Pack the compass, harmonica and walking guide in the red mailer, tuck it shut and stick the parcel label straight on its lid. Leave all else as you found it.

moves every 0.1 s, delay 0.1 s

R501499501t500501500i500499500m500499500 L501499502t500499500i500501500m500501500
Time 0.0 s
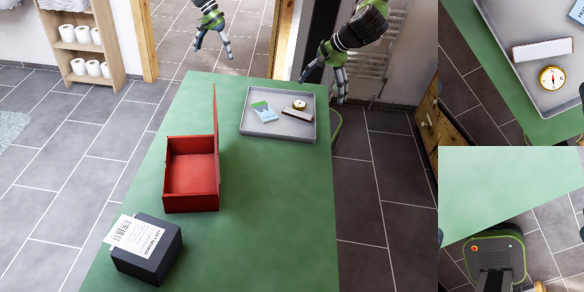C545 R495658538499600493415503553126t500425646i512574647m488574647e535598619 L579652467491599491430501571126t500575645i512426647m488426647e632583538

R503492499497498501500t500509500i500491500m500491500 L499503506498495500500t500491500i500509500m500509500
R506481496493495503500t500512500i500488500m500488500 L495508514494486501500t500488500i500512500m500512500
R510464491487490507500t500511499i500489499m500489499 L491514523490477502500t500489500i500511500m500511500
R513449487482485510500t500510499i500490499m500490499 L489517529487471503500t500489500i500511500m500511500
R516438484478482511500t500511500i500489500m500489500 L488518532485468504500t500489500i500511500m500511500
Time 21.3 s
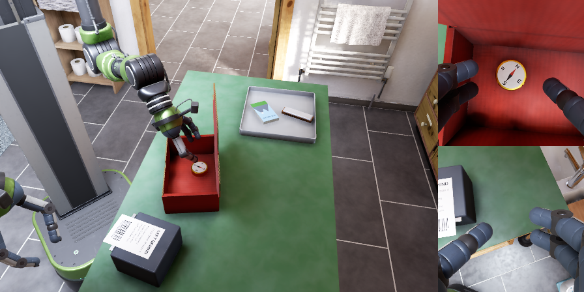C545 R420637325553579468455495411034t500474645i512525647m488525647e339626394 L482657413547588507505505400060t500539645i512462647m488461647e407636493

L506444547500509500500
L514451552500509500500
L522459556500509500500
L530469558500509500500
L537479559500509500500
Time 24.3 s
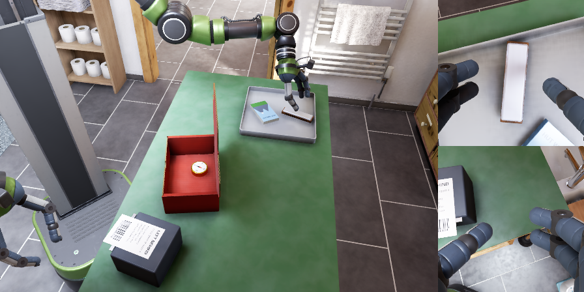C545 R421637326553579468455495411034t500474645i512525647m488525647e339626394 L567668475541588478450502414059t500538645i512463647m488462647e466612500

L501529495505500509500t500495500i500505500m500506500
L501525497504499507500t500494500i500505500
L500519498t500498499i500502499m500503499
L498511499t500492498i500506499m500507498
Lt500499500i500502500m500501500
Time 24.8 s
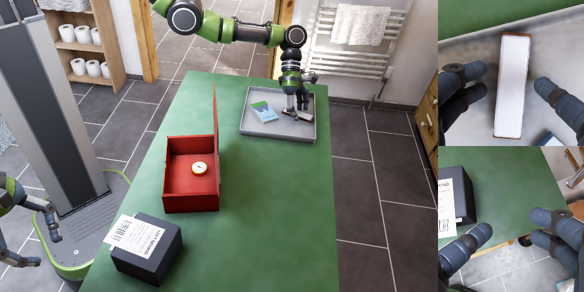C545 R421637326553579468455495411034t500474645i512525647m488525647e339626394 L567679473532593483450502413042t500530645i512470646m488471646e475603498

L497502500
hold
hold
hold
Lt500491500i500508500m500507501
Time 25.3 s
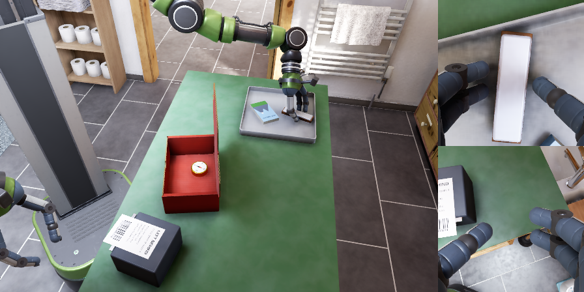C545 R420637326553579468455495411034t500474645i512525647m488525647e339626394 L568680473532593484450502413040t500529646i512472647m488472646e475602498

Lt500488500i500512500m500511501
Lt500488500i500512500m500511500
Lt500498499i500501499m500502499
Lt500493496i500505497m500504498
Lt500487494i500511496m500508497
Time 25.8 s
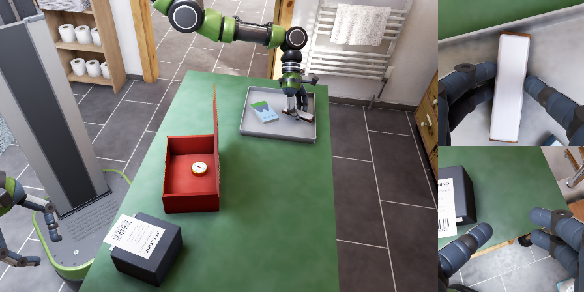C545 R420637326553579468455495411034t500474645i512525647m488525647e339626394 L568680473532593484450502413026t500521646i512478647m488477646e475602498

Lt500485494i500514496m500512497
Li500514496
L496495500499500499500i500515495m500512497
L495484501497500497500
L490471503496500494500
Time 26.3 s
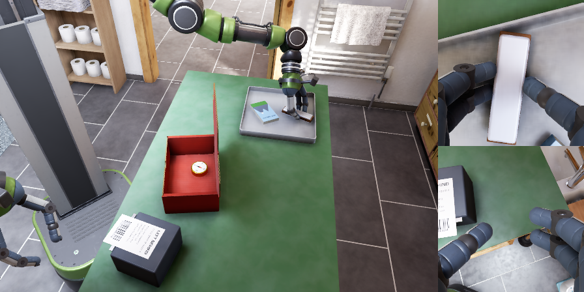C545 R421637326553579468455495411034t500474645i512525647m488525647e339626394 L567679473533593484450502413023t500519644i512479646m488478646e475603498

L482459506496498493500t500491497i500510497m500507498
L466456508497497494500
L450458510498494496500t500489496i500512496m500509498
L438463509499493498500t500487496i500513496m500510498
L431468507500492499500t500486495i500514495m500511497
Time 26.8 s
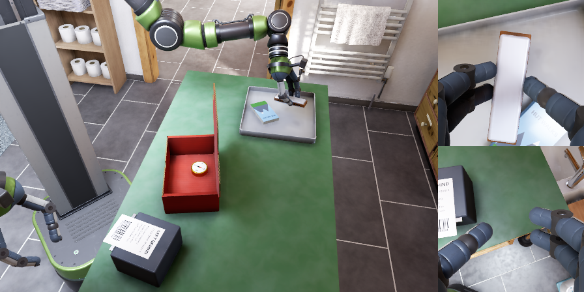C545 R420637326553579468455495411034t500474645i512525647m488525647e339626394 L555664476541590482455502411023t500519644i512479646m488478646e454621499

L428472504500492500500
L426474501500492500500
L425476498500492500500
L425477494500492500500
L425479489500492500500
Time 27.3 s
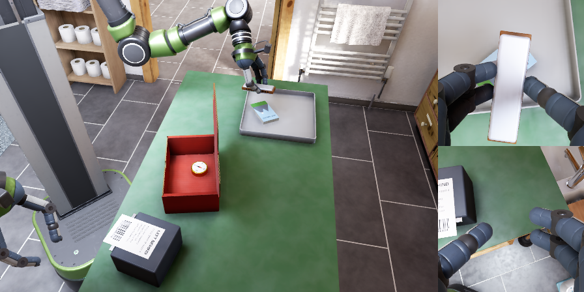C545 R421637326553579468455495411034t500474645i512525647m488525647e339626394 L529654477543589486464503407023t500519644i512479646m488478646e433631499

L426480485499492500500
L427482480499492500500
L429485474499492500500
L432488467500492500500
L436490460500492499500
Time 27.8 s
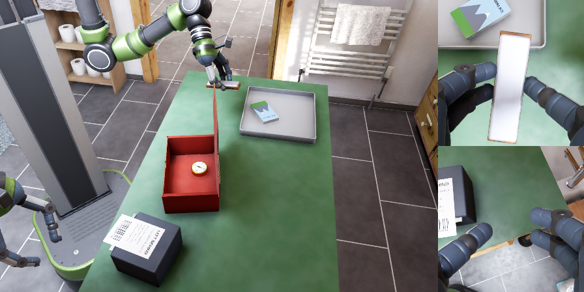C545 R420637326553579468455495411034t500474645i512525647m488525647e339626394 L501647469545589491474503403023t500519644i512479646m488478646e406636498

L443494452500492499500
L450497445499492499500
L459502439499492500500
L468505434499492500500
L478508430499492499500
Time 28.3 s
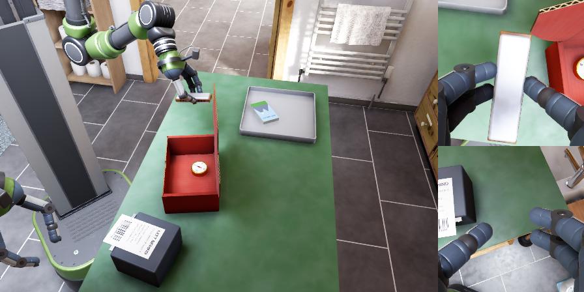C545 R420637326553579468455495411034t500474645i512525647m488525647e339626394 L480646449546589497486503401023t500519644i512479646m488478646e389634505

L487511427499492499500
L495513426499492499500
L500515425498492499500
L505516426498493499500
L510517429499493499500
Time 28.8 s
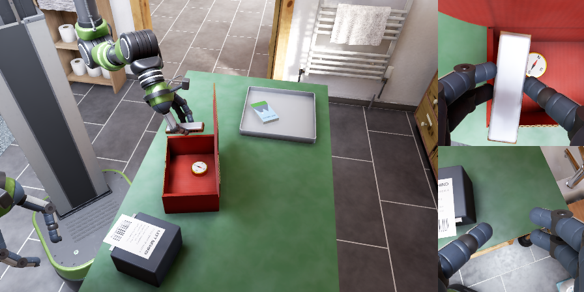C545 R420637325553579468455495411034t500474645i512525647m488525647e340626394 L477651420547588502498503400023t500519644i512479646m488478646e401636501

L512515437499493500500
L511513449499494500500
L507508465499496500500
L504504481
hold
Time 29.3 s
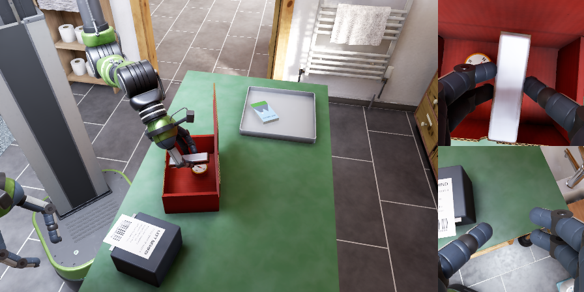C545 R420637325553579468455495411034t500474645i512525647m488525647e339626394 L481657398547588505506503400023t500519644i512479646m488478646e411634484

Lt500491497i500510497m500507498
hold
hold
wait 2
L501510501500499502500
L503522501500498504500
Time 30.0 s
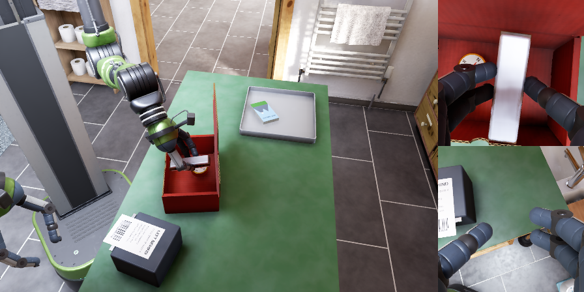C545 R420637325553579468455495411034t500474645i512525647m488525647e339626394 L481657396547588505506502400023t500519645i512479646m488478646e412634483

L505537501500498507500
L506545501499498508500
L505547501499499509500
L503542501499499507500t500489496i500512496m500509497
L501532501499500505500t500488496i500513496m500510497
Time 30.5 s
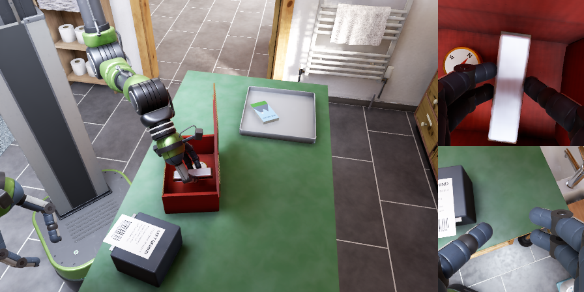C545 R420637325553579468455495411034t500474645i512525647m488525647e339626394 L483671396540592506509503400023t500519645i512479646m488478646e413634483

L500523501t500486495i500514495m500511496
Lt500489496i500512496m500509497
L499506501t500491497i500510496m500507498
hold
Li500510497
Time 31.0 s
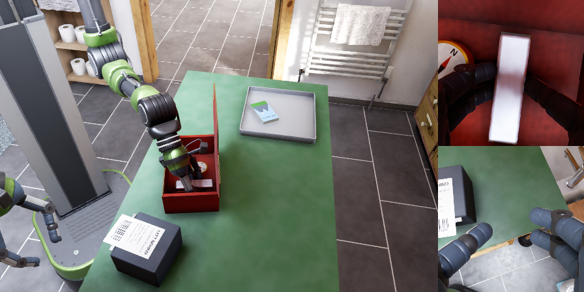C545 R420637326553579468455495411034t500474645i512525647m488525647e339626394 L483680396536593505508502400023t500520645i512479646m488479646e414634483

Lt500490497i500511497
Lt500488496i500512496m500508498
L500500501t500494498i500506498m500504499
Lt500500499i500500499m500500501
L500495501t500502500i500498500m500498500
L499488501500500498500t500502500i500497500m500497500
L496474503500500496500t500503500i500496500m500496500
L490458505501500493500t500509500i500492500m500492500
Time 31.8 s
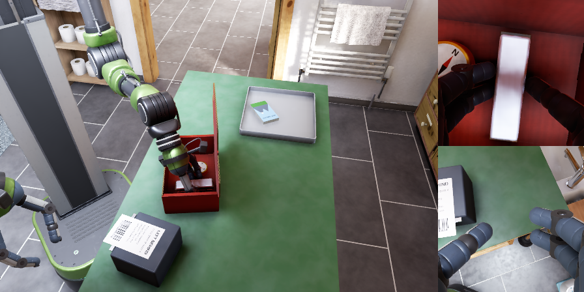C545 R420637325553579468455495411034t500474645i512525647m488525647e339626394 L483678396536593505508502400028t500522645i512477646m488476646e414634483

L487446514501499492500t500517501i500484501m500484501
L485441525501498494500t500523501i500478501m500477501
L487444539501497496500t500526500i500474500m500473500
L489451551501497498500t500527500i500473500m500474500
L492459560501496499500t500520499i500480499m500481499
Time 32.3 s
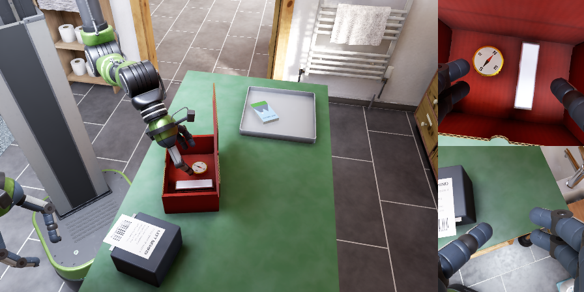C545 R420637325553579468455495411034t500474645i512525647m488525647e339626394 L479658405544590507510502401085t500551646i512450647m488449647e410635487

L494465566500496499500
L497471569500496499500
L500475571501496499500t500502500
L505480572501495500500
L509484573501495500500
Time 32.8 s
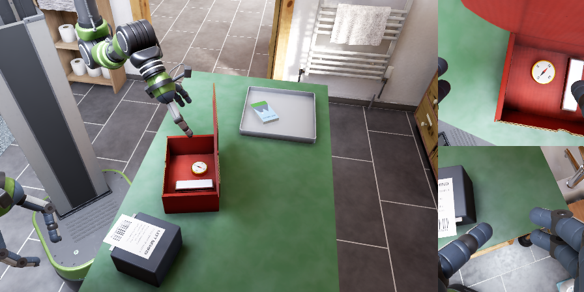C545 R420637326553579468455495411034t500474645i512525647m488525647e339626394 L477645431544589509515502401115t500567645i512434646m488434647e401636500

L516489572501495500500
L522494570501495499500
L530500566501495499500
L538506562501495499500
L546513555501494499500
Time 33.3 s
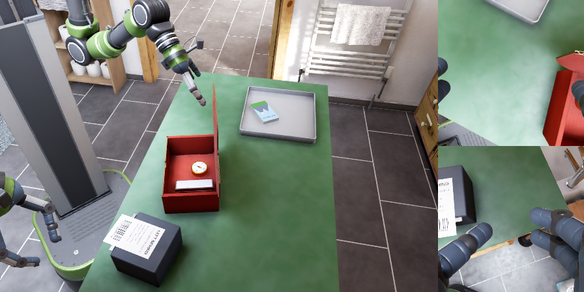C545 R420637326553579468455495411034t500474645i512525647m488525647e339626394 L485642458544589512522502402116t500567645i512434646m488434646e391635505

L552519548501494499500
L557524539501494499500
L561528530501494499500
L563530522501494499500
L564532515500494499500
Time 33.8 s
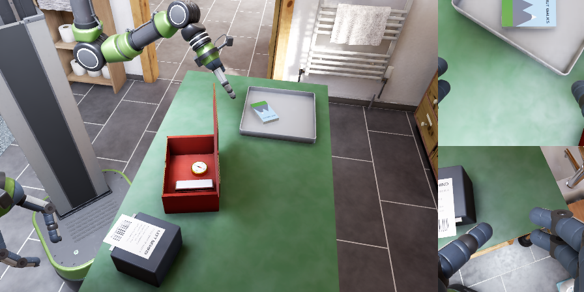C545 R420637326553579468455495411034t500474645i512525647m488525647e339626394 L507650475543589516529503404116t500567645i512434646m488434646e399636499

L563534509500494498500
L563535504500494498500
L556532500501495498500
L546525498501496499500
L531517497
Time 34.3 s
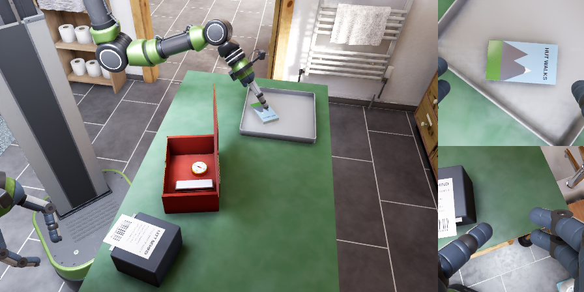C545 R421637326553579468455495411034t500474645i512525647m488525647e339626394 L532664478543588520537503407116t500567645i512434646m488434646e417635496

L516509498
L506503499
hold
hold
hold
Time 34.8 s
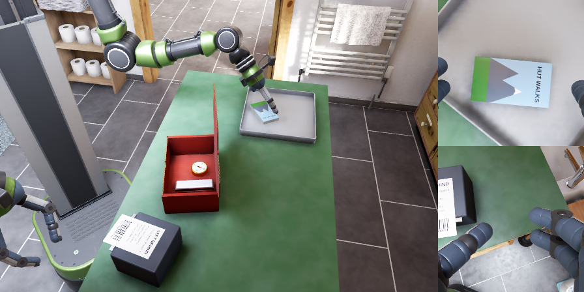C545 R420637326553579468455495411034t500474645i512525647m488525647e339626394 L538667478543588521538504408116t500567645i512434646m488434646e423634495

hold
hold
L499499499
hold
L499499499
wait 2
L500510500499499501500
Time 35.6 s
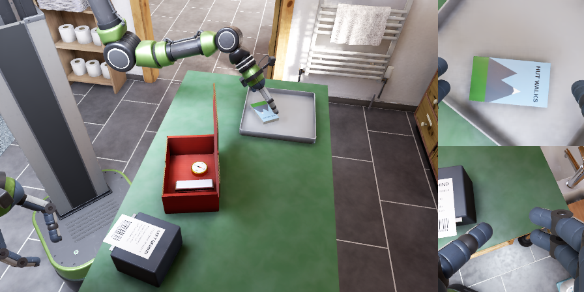C545 R420637326553579468455495411034t500474645i512525647m488525647e339626394 L538667477543588521538504408116t500567645i512434646m488434646e423634495

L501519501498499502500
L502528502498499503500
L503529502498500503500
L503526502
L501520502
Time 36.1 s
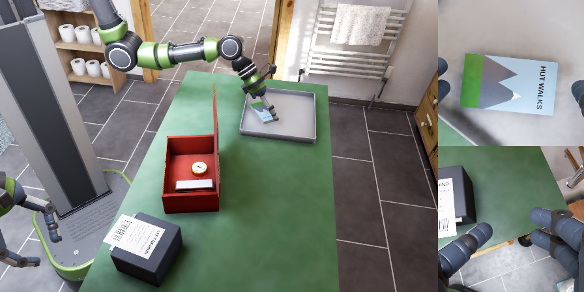C545 R420637326553579468455495411034t500474645i512525647m488525647e339626394 L539676478540590520539503408116t500567645i512434646m488434646e424633495

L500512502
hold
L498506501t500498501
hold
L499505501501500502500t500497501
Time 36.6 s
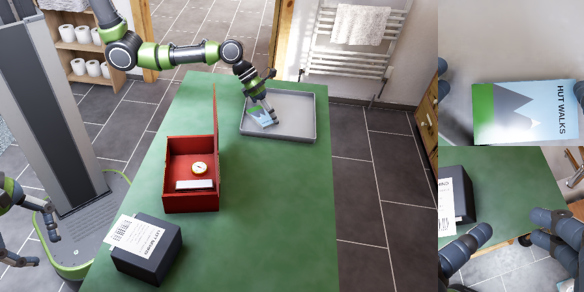C545 R420637326553579468455495411034t500474645i512525647m488525647e339626394 L540679478541590518539501408117t500569645i512434646m488434646e425633495

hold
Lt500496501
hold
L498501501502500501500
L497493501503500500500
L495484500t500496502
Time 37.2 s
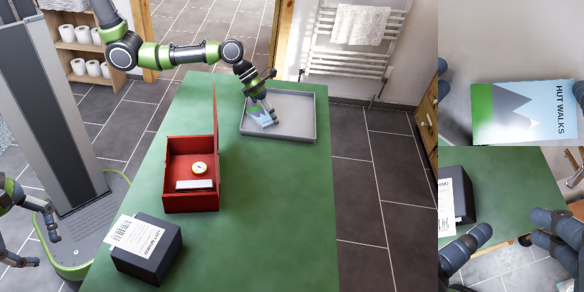C545 R420637326553579468455495411034t500474645i512525647m488525647e339626394 L540679478540590517539500408116t500568645i512434646m488434646e425633495

L495476499503500499500
L494469495502497498500t500499500
L493466490502492498500t500502499
L493472485501489498500
L493485482501488498500
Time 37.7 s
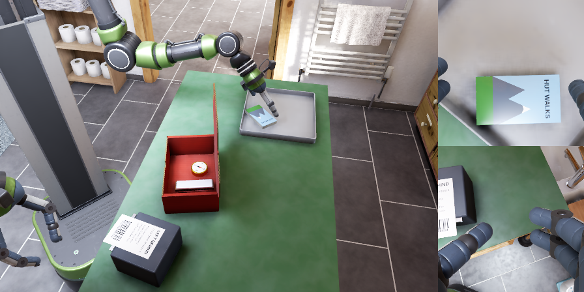C545 R420637326553579468455495411034t500474645i512525647m488525647e339626394 L538669476541589522543503410114t500565646i512434646m488434646e424634495

L494496485501490499500t500501500
hold
L498501496
hold
hold
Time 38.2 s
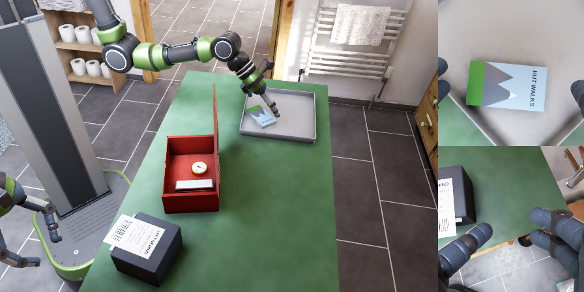C545 R421637326553579468455495411034t500474645i512525647m488525647e339626394 L536667471539588527552503415115t500567646i512434646m488434646e423634493

hold
L500509501499500501500
L501519502498500502500
L502528503498500503500
L502530504498500503500
L502526503498500502500
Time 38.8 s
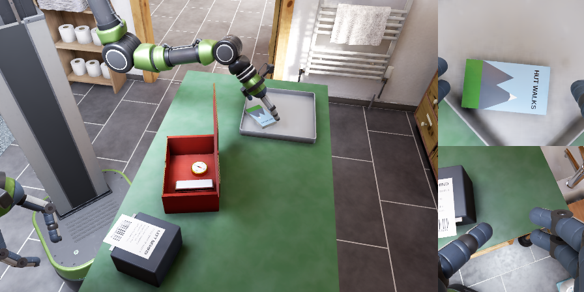C545 R420637326553579468455495411034t500474645i512525647m488525647e339626394 L537673472537589526552503415115t500567646i512434646m488434646e424633493

L501521503
hold
L499506501
hold
hold
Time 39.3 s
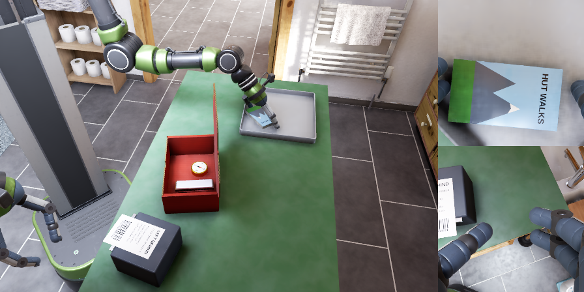C545 R421637326553579468455495411034t500474645i512525647m488525647e339626394 L538680472536590524552502415115t500567646i512434646m488434646e424633493

Lt500496500i500505500m500505500
Lt500488500i500513500m500513500
hold
Lt500499500i500502501m500504501
L500500500t500494501i500505501m500507502
Lt500485501i500511501m500513502
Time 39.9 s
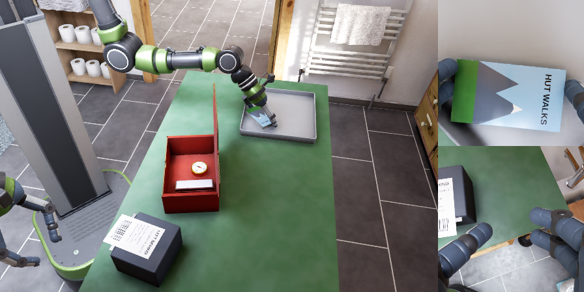C545 R420637326553579468455495411034t500474645i512525647m488525647e339626394 L538680472536590525552503415100t500559646i512443647m488440646e424633493

L499499500t500481501i500515501m500517502
L498489500500500499500m500518502
L495478499501500498500t500481500i500514500m500521501
L489463497501501497500i500511500
L480454496501503497500
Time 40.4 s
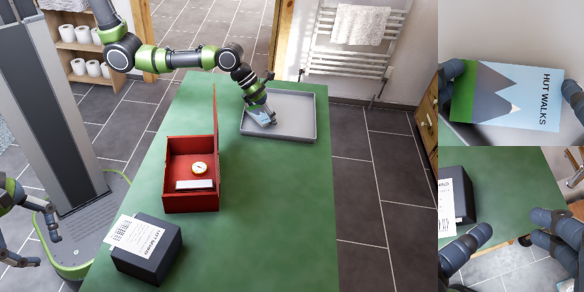C545 R421637326553579468455495411034t500474645i512525647m488525647e339626394 L537675472537589525552503414093t500555646i512449647m488441646e423634493

L464453497501505498500
L449458499500507499500
L437466501500508500500
L430473501500508500500
L428480498500508500500
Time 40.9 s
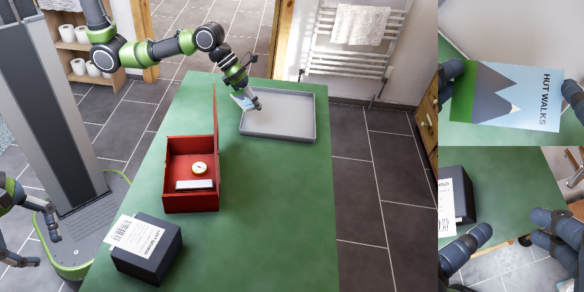C545 R420637326553579468455495411034t500474645i512525647m488525647e339626394 L521660471541588523545502411093t500555646i512449647m488441646e412635495

L427485492500509500500
L428489484500509500500
L431491476501509500500
L438494465501509500500
L446497455500509500500
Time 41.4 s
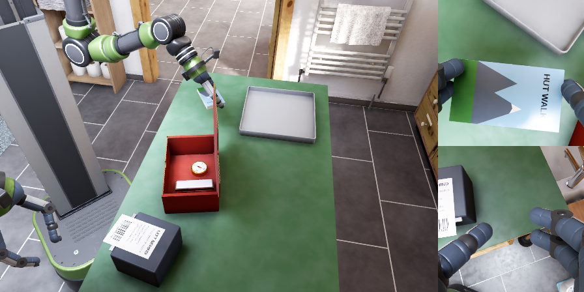C545 R420637326553579468455495411034t500474645i512525647m488525647e339626394 L493655465544588518534503406093t500555646i512449647m488441646e389634503

L458500445500509500500
L469501437500509500500
L482502431500509500500
L491503428499509500500
L500503427499509500500
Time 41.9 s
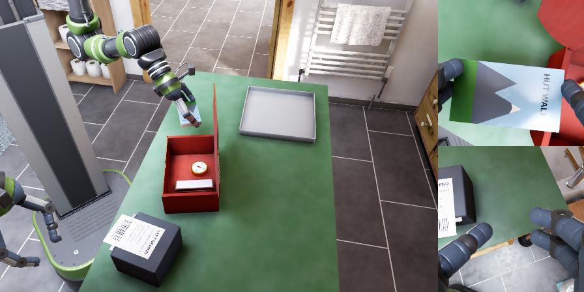C545 R420637326553579468455495411034t500474645i512525647m488525647e340626394 L479655442546588514522503403093t500555646i512449647m488441646e390634510

L505503427499509500500
L511503429499509500500
L513503433499509500500
L514502444499508500500
L511501457500506500500
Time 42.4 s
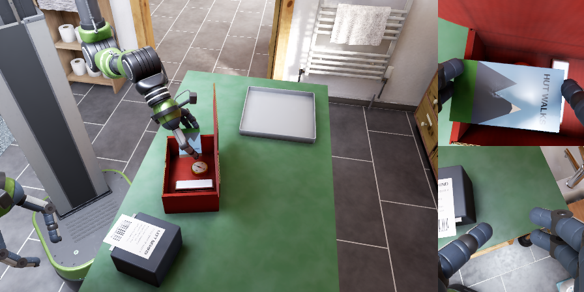C545 R420637325553579468455495411034t500474645i512525647m488525647e339626394 L482657413548588508511503401093t500555646i512449647m488441646e405636495

L507500474500504500500
hold
hold
hold
hold
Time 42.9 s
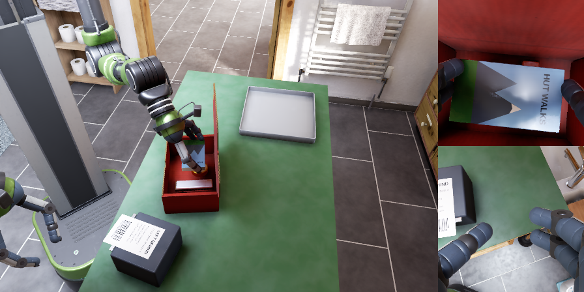C545 R420637326553579468455495411034t500474645i512525647m488525647e339626394 L485657404548588506506503400093t500555646i512449647m488441646e411635487

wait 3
L500500502
hold
hold
L499499501
hold
hold
L500508500499500501500
